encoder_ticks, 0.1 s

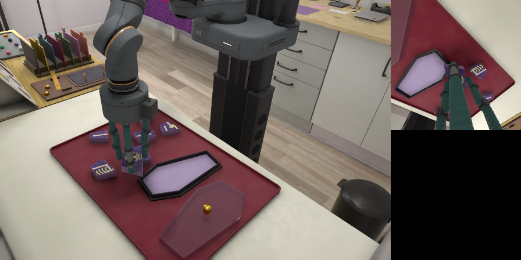R joints 10 -42 56 80 -14 51 -66, 593 203 77, 0 0 -100, 100 -9 0, 57. Torso joints 887. Camera 874 706 585, -56 -57 -60, -73 68 4
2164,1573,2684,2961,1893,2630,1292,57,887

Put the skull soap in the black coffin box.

2125,1554,2712,2938,1895,2623,1142,47,887
